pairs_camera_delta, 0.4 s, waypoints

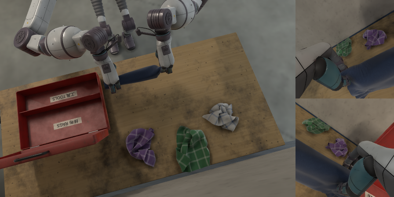R -160 -78 1086, 3 29 96, 26 92 -29, 37, tips 20 23 153, 30 81 155, 6 81 155. L 78 -150 1085, 4 30 95, -34 -89 30, 0, tips 23 -45 154, 31 -65 155, 8 -63 155. Base. Camera 2020, -4 -29 -96

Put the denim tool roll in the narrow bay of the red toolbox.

R: position x=-1 y=+0 z=-1 rotation rx=+0.1 ry=+0.2 rz=+0.8 grip=-15 thumb thumb_x=+4 thumb_y=+37 thumb_z=-10 index index_x=-2 index_y=-23 index_z=-8 middle middle_x=+0 middle_y=-15 middle_z=-6 | L: position x=+0 y=-1 z=-1 rotation rx=+0.0 ry=+0.2 rz=+0.5 thumb thumb_x=+2 thumb_y=-36 thumb_z=-15 index index_x=-2 index_y=+21 index_z=-10 middle middle_x=-1 middle_y=+13 middle_z=-7 | base forward=+0 left=-20 turn_left=+0.0
